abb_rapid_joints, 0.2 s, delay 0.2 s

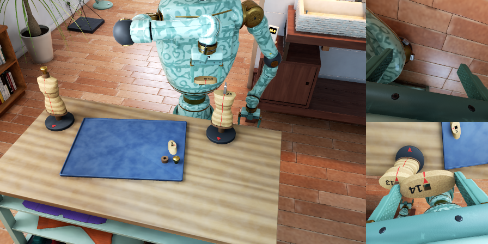R joints 120 29 -92 104 -107 115 52, 427 -98 1148, 0 -1 -100, -25 -97 1, 89. L joints 8 37 -103 54 -18 -21 100, 12 358 462, 0 0 -100, 47 88 0, 110. Torso joints 337. Base. Camera 1453 -477 1862, -73 21 -65, 27 96 0
T_ROB_R: MoveAbsJ [119.8,28.8,-92.3,103.8,-106.8,115.4,51.7], vmax, fine, tool0;
T_ROB_R: g_MoveTo 89.2;
T_ROB_L: MoveAbsJ [7.5,37.4,-103.3,54.0,-17.9,-21.5,100.1], vmax, fine, tool0;
T_ROB_L: g_MoveTo 110.0;
Set_torso [337.4];
Set_base [0.0,0.0,0.0];

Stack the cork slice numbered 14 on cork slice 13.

T_ROB_R: MoveAbsJ [116.6,15.2,-89.4,95.2,-108.5,114.9,74.8], vmax, fine, tool0;
T_ROB_R: g_MoveTo 83.0;
T_ROB_L: MoveAbsJ [7.6,37.4,-103.4,54.2,-17.7,-21.7,100.0], vmax, fine, tool0;
